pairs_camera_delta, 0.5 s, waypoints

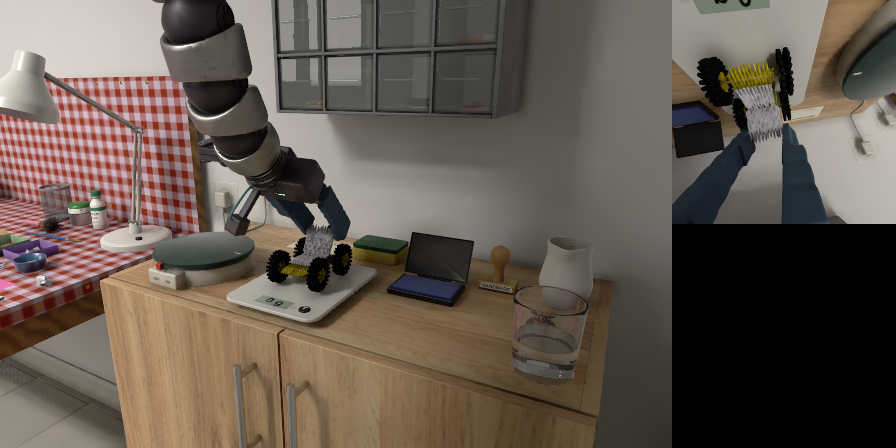R -45 -1 850, 29 43 86, -91 -16 39, 50. Camera 343, -2 -96 -29

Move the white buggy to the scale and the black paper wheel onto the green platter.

position x=-1 y=-1 z=+0 rotation rx=-0.1 ry=+0.0 rz=+0.0 grip=+16
